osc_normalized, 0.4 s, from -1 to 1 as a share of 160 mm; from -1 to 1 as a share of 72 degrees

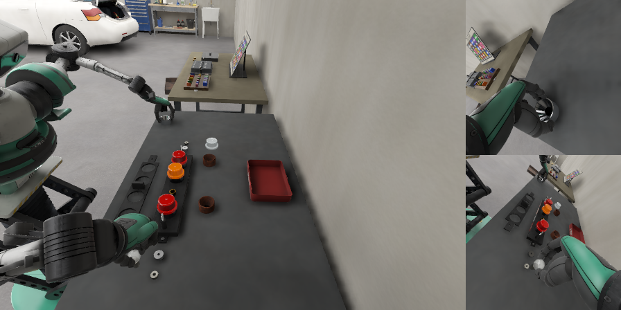R 517 -332 142, 1 0 -100, 15 99 1, 15, tips 15 32 124, 23 64 126, 6 60 125, -10 43 55, -22 42 50. L 392 491 26, 0 0 -100, -76 -65 0, 46, tips 15 -17 124, 24 -78 125, 6 -79 125, -10 -40 65, -21 -40 59. Base. Camera 690 -605 596, 5 81 -58, 100 -2 5

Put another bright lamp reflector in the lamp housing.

[0.000, 0.000, 0.000, 0.000, 0.000, 0.000, 1.00, 0.000, 0.000, 0.000, 0.000, 0.000, 0.000, 0.000, 0.000, 0.000, 0.000, 0.000, 0.000, 0.000, 0.000, 0.000, 0.003, -0.001, 0.235, 0.000, 0.000, 0.000, 0.39, 0.001, -0.092, -0.030, -0.008, 0.062, -0.015, -0.005, 0.057, -0.017, 0.000, 0.000, -0.016, -0.002, 0.000, -0.016, 0.000, 0.000, 0.000]
